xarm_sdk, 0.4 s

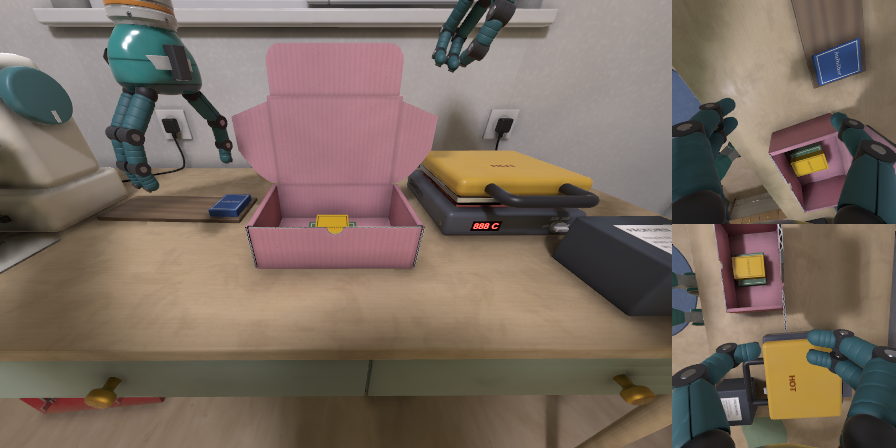R 591 -169 1013, 1 31 -95, 100 -2 0, 46, tips 0 -32 129, 12 31 130, -12 31 130. L 509 208 896, 2 4 -100, 91 -42 0, 106, tips 0 62 146, 12 -61 147, -12 -61 146. Base. Head 0 31. Camera 193 0 989, 85 0 -52, 0 -100 0
right.set_servo_cartesian([590.7, -169.1, 1013.3, 179.9, -17.8, 88.9])
right.set_gripper_position(307)
right.move_thumb(0.0, -32.0, 129.4)
right.move_index(11.5, 30.9, 130.4)
right.move_middle(-11.5, 30.6, 130.5)
left.set_servo_cartesian([508.5, 208.2, 896.1, -179.9, -2.3, 65.1])
left.set_gripper_position(716)
left.move_thumb(0.0, 62.2, 145.8)
left.move_index(11.5, -61.0, 147.0)
left.move_middle(-11.5, -61.3, 146.5)
base.move(0.0, 0.0, 0.0)
head.move(0.1, 31.4)

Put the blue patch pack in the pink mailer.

right.set_servo_cartesian([590.7, -169.1, 1013.2, 180.0, -17.7, 88.9])
right.set_gripper_position(306)
right.move_thumb(0.0, -32.2, 129.6)
right.move_index(11.5, 30.6, 130.4)
right.move_middle(-11.5, 30.4, 130.5)
left.set_servo_cartesian([572.1, 233.7, 885.9, -179.8, 0.0, 85.7])
left.move_thumb(0.0, 62.1, 145.8)
left.move_index(11.5, -60.9, 146.8)
left.move_middle(-11.5, -61.9, 146.5)
